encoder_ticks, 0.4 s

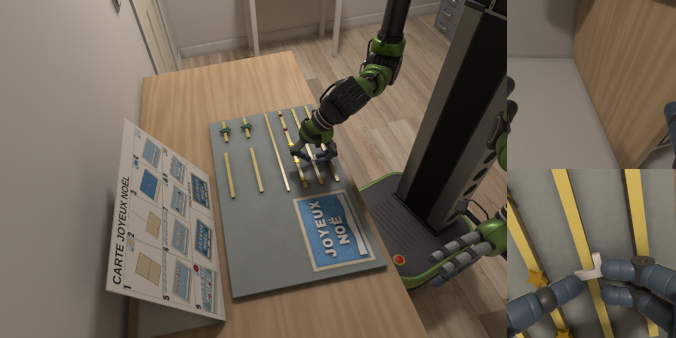R joints -31 0 115 -35 -91 -130, 463 -67 22, 3 -1 -100, -89 46 -3, 13, tips 0 -16 129, 12 16 131, -12 14 130. L joints 35 -10 134 18 -99 -31, 492 370 144, 94 -5 -34, -34 2 -94, 126, tips 0 75 145, 12 -74 147, -12 -74 147. Torso joints 611. Base. Camera 869 469 776, -25 -61 -76, -88 47 -9
1695,2054,3360,1655,1016,572,13,0,-16,129,12,16,131,-12,14,130,2448,1931,3575,2256,921,1693,126,0,75,145,12,-74,147,-12,-74,147,611,0,0,2048

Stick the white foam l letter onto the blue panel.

1691,2067,3372,1653,994,560,0,0,-13,128,12,12,129,-12,13,130,2448,1931,3575,2256,921,1693,126,0,75,145,12,-74,147,-12,-74,147,611,0,0,2048
